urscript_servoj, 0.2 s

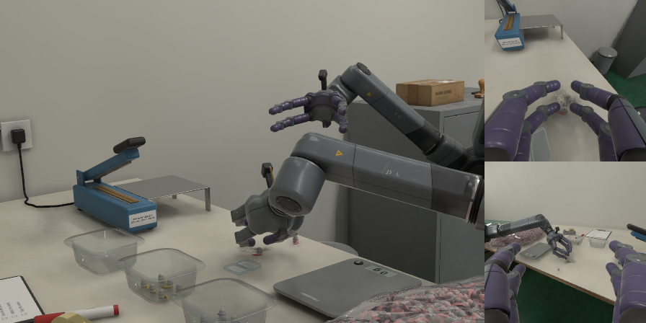R joints 4 12 6 128 86 -80 46, 579 -62 238, 28 95 -12, 96 -29 -2, 151, tips 22 -87 176, 22 87 176, -22 87 176, -22 -87 176. L joints 10 49 -10 104 95 -63 36, 669 242 51, 36 -76 -54, -90 -43 0, 17, tips 22 18 175, 22 -18 174, -22 -18 174, -22 18 174. Torso joints 541. Camera 495 1529 469, 15 -97 -20, -99 -15 -3
servoj([0.0648, 0.2057, 0.0972, 2.2347, 1.5030, -1.3954, 0.8067]) # right
rq_move(0) # right
set_thumb([0.022, -0.087, 0.176]) # right
set_index([0.022, 0.087, 0.176]) # right
set_middle([-0.022, 0.087, 0.176]) # right
set_ring([-0.022, -0.087, 0.176]) # right
servoj([0.1764, 0.8562, -0.1665, 1.8121, 1.6575, -1.1078, 0.6276]) # left
rq_move(227) # left
set_thumb([0.022, 0.018, 0.175]) # left
set_index([0.022, -0.018, 0.174]) # left
set_middle([-0.022, -0.018, 0.174]) # left
set_ring([-0.022, 0.018, 0.174]) # left
set_torso([0.541])

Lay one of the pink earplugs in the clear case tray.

servoj([0.1456, 0.8268, -0.1326, 1.7829, 1.7081, -1.0962, 0.5541]) # left
set_thumb([0.022, 0.020, 0.176]) # left
set_index([0.022, -0.021, 0.176]) # left
set_middle([-0.022, -0.021, 0.176]) # left
set_ring([-0.022, 0.021, 0.176]) # left
